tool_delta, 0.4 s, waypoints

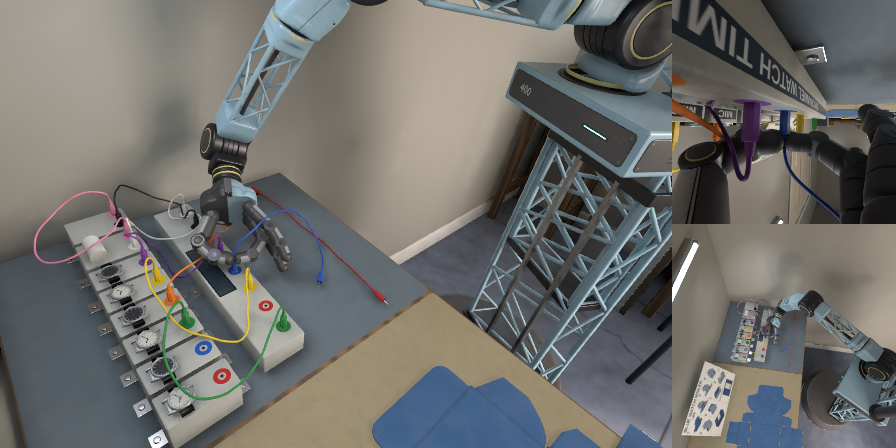R -146 539 551, 23 45 -86, 97 0 26, 0, tips 0 -12 155, 30 95 176, 0 10 157, -30 96 176. Base. Camera 612, 6 61 79, 100 -9 0

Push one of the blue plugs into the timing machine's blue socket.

R497500499500500500530t500481503i500525484m500519503r500524485 B500500500
